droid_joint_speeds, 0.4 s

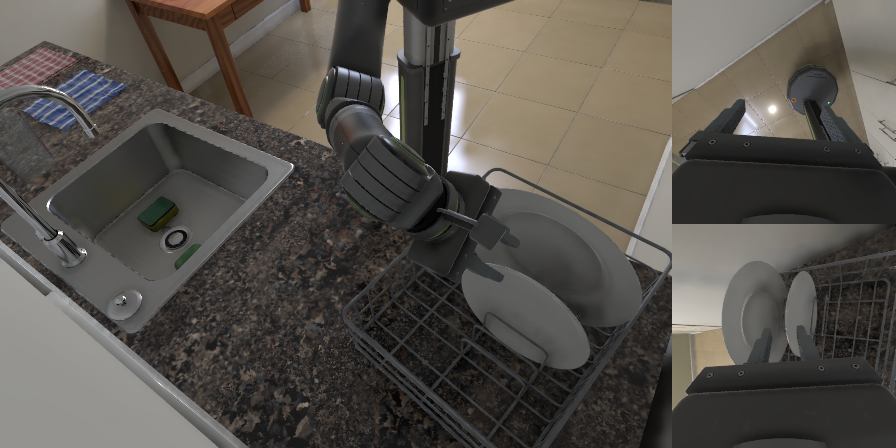R joints 60 38 50 68 -104 -23, 694 -333 249, 19 61 -77, 50 -73 -46, 36. L joints -5 145 141 -52 46 -144, 311 319 288, 0 0 -100, 0 -100 0, 110. Torso joints 813. Camera 935 -571 719, -62 12 -77, 35 93 -13

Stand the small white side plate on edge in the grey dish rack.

[0.13, 0.11, -0.07, 0.05, -0.12, 0.01, 0.67, 0.00, 0.00, 0.00, 0.00, 0.00, 0.00, 0.00, 0.000]
